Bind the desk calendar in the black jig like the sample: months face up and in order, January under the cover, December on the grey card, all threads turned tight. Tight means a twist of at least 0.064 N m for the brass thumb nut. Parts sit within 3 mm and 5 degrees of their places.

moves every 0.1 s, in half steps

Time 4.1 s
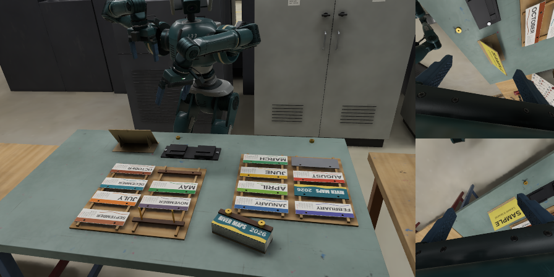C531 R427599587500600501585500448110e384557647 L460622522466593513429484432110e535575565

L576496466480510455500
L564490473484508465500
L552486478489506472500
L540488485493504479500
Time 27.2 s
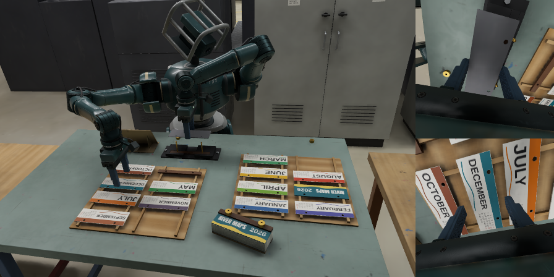C531 R416665466500600500482500402070e371616526 L473657519500600500481500402055e544583539

L500500498
L501502494
L500504490
L500504490
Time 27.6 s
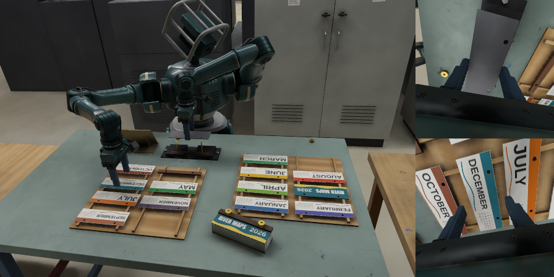C531 R416665466500600500482500402070e371616526 L473657518500600500481500402055e544584539

L500502490
L499502488
L500504490
L500506492
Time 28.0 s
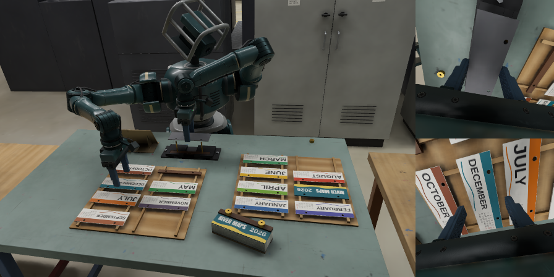C531 R416665466500600500481500402070e371616526 L473658515500600500481500402055e543585538

L501508494
L500510498e496498501
L500512500
L500510500
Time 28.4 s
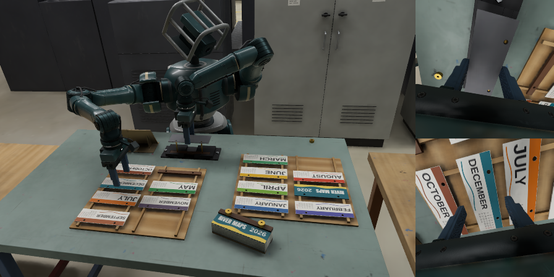C531 R416665466500600500481500402070e371616526 L473660515500600500481500402055e542585538

L500512500
L500512500
L500512500
L500510500
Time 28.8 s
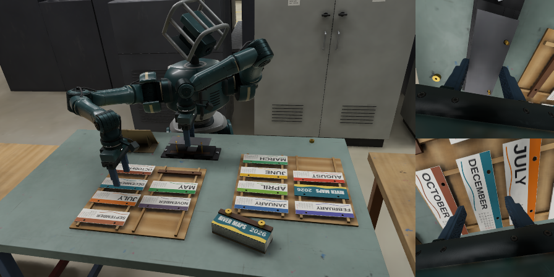C531 R416665466500600500482500402070e371616526 L473662515500600500481499402055e542586537

L500512500
L500514500
L502516500
L500514500
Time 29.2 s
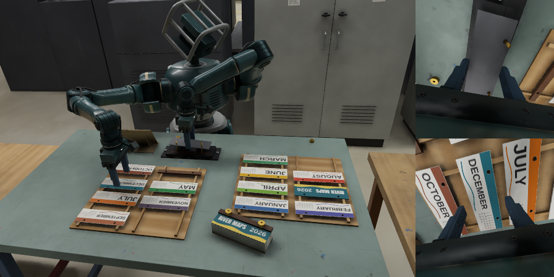C531 R416665466500600500481500402070e371616526 L473665515500600500481500402055e542587536

L500510500
L500510500
L500510500
L500512500
